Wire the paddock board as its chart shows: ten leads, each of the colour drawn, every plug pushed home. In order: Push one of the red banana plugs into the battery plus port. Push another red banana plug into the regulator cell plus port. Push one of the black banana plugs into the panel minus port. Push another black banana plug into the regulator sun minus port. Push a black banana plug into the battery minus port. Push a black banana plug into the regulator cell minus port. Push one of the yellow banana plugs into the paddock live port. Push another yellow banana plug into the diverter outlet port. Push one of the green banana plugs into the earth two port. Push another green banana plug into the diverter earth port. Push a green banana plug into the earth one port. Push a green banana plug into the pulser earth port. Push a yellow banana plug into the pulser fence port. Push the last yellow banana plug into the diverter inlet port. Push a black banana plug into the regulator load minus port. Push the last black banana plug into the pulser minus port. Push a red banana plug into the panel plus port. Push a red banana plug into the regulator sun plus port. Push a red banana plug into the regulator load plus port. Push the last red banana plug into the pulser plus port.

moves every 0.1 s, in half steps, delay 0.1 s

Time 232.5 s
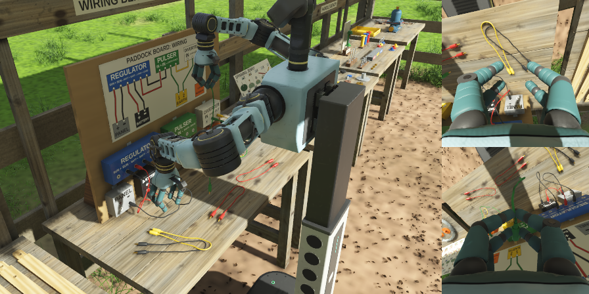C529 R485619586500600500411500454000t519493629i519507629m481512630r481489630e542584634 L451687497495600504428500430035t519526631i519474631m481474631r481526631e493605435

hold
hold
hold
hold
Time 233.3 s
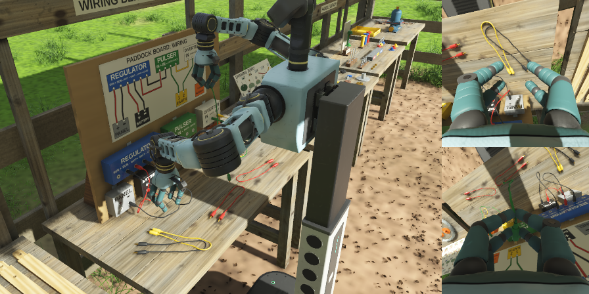C529 R485619586500600500411500454000t519493629i519507629m481512630r481489630e542584634 L451687497495600504428500430035t519526631i519474631m481474631r481526631e493605435

hold
hold
R494516513
R482538525
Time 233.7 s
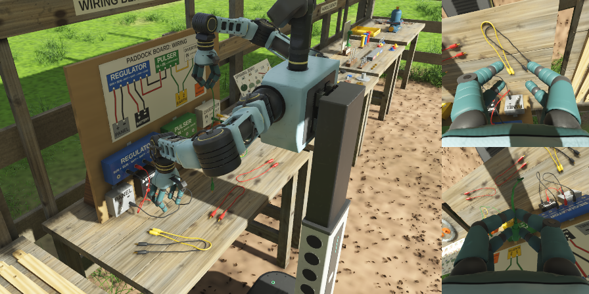C529 R485620586500600500411500454000t519493629i519507629m481512630r481489630e542584634 L451687497495600504428500430035t519526631i519474631m481474631r481526631e493605435

R471568541500496500500
R468592552500492500500
R477616556501486502500
R493632555501484502500e512560535
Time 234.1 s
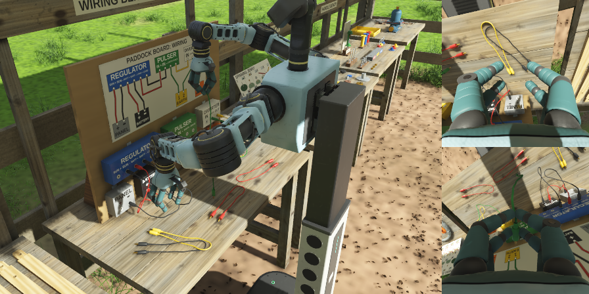C529 R480631592500600500412500452000t519493629i519507629m481512630r481489630e541592637 L451687497495600504428500430035t519526631i519474631m481474631r481526631e493605435

R507642551501480502500e521560539
R518646550501478502500
R524646548502476503500
R529646548504476502500
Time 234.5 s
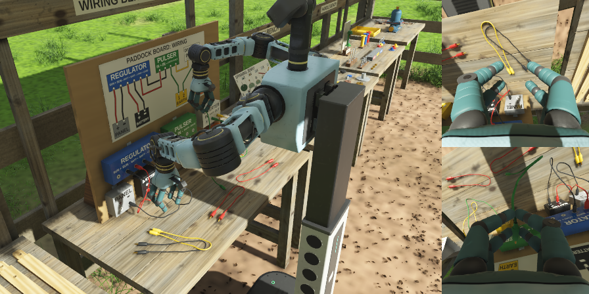C529 R480656601500600500419500442000t519493629i519507629m481512630r481489630e545603644 L451687497495600504428500430035t519526631i519474631m481474631r481526631e493605435

R531644549504476502500
R531644549501476502500e533560524
R534644549501476502500e533558520
R535644551501476502500e530556515
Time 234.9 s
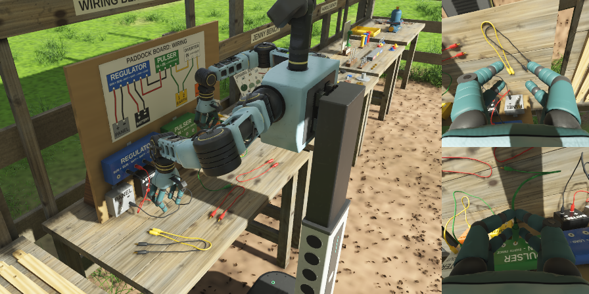C529 R485681610498600502428500430000t519493629i519507629m481512630r481489630e551614649 L451687497495600505428500430035t519526631i519474631m481474631r481526631e493604435

R534644552502478503500e527558510
R530642554502480503500e524556505
R520640558502484503500
R509636562501488502500
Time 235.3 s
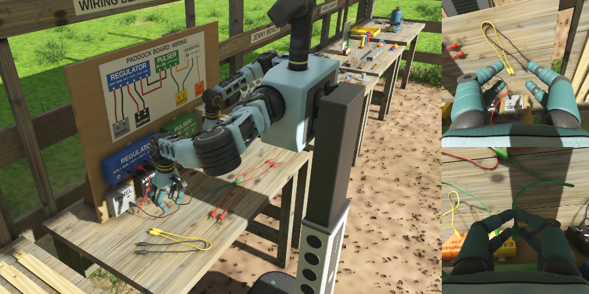C529 R490710620497600502439500421000t519493629i519507629m481512630r481489630e555624650 L451687497495600504428500430035t519526631i519474631m481474631r481526631e493604435

R488620565501492502500
R469598565
R457566556
R457538545
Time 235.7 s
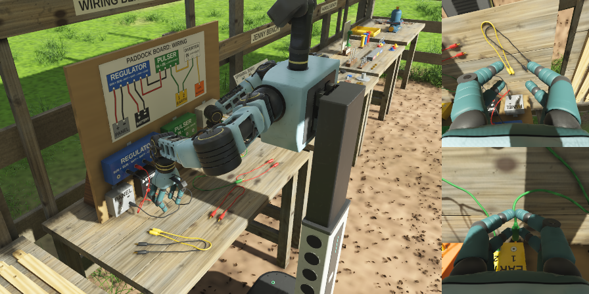C529 R486728631497600502442500419000t519493629i519507629m481512630r481489630e552635644 L451687498495600504428500430035t519526631i519474631m481474631r481526631e493604435

R468516528
hold
hold
hold
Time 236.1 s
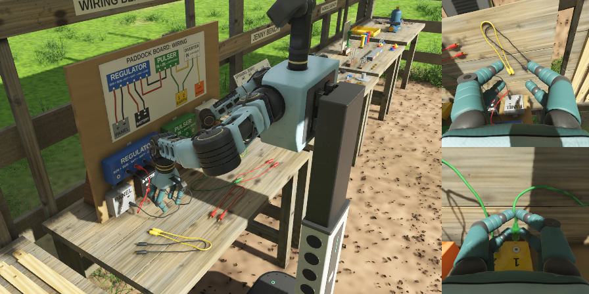C529 R482731635497600502442500419000t519493629i519507629m481512630r481489630e549637641 L451687497495600504428500430035t519526631i519474631m481474631r481526631e493604435

hold
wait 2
R500496500
R498496501
hold
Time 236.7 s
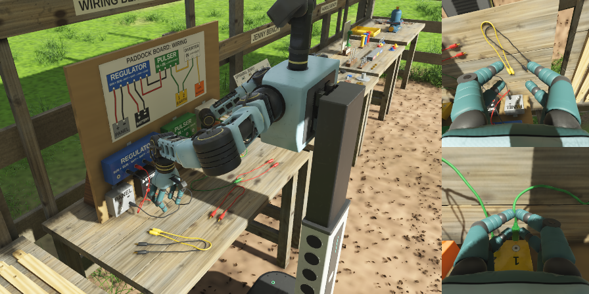C529 R481730635497600502442500419000t519493629i519506629m481512630r481489630e549637641 L451687497495600504428500430035t519526631i519474631m481474631r481526631e493604435

hold
hold
hold
R499498503499500498500
R494498506498500497500
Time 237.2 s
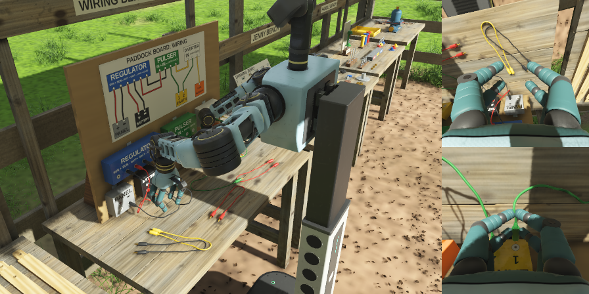C529 R481730635497600502442500419000t519493629i519506629m481512630r481489630e549637641 L451687497495600504428500430035t519526631i519474631m481474631r481526631e493604435

R492498507
R491498508
R492498507
R493500509
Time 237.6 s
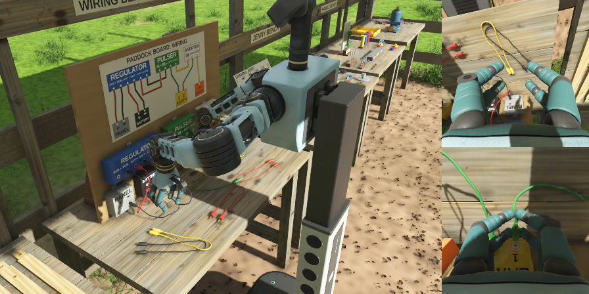C529 R479730636498600501442500419000t519493629i519506629m481512630r481489630e547637638 L451687497495600504428500430035t519526631i519474631m481474631r481526631e493604435

R493500509
R494500506
R496498505
hold
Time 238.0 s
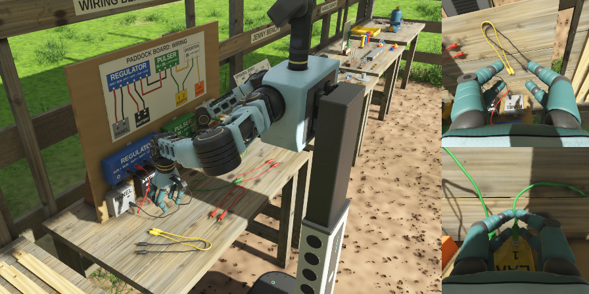C529 R477730637498600501442500419000t519493629i519506629m481512630r481489630e546638637 L451687497495600504428500430035t519526631i519474631m481474631r481526631e493604435

hold
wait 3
R504500500
hold
hold
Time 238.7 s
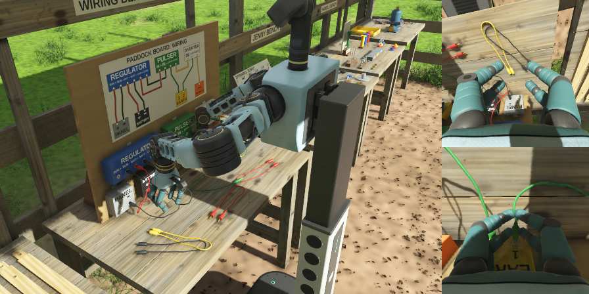C529 R478730637498600501442500419000t519493629i519506629m481512630r481489630e546638637 L451687497495600504428500430035t519526631i519474631m481474631r481526631e493604435

hold
R502498503t500518490i500473482m500467480r500532480
R499498505t500519489i500471480m500466478r500534478
R493498509
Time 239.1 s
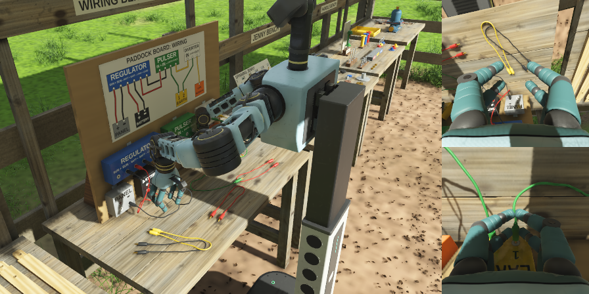C529 R477730638498600501442500419000t519493629i519506629m481512630r481489630e546638637 L451687497495600504428500430035t519526631i519474631m481474631r481526631e493604435

R492500510
R490500511
R487500513m500465478
R487500513
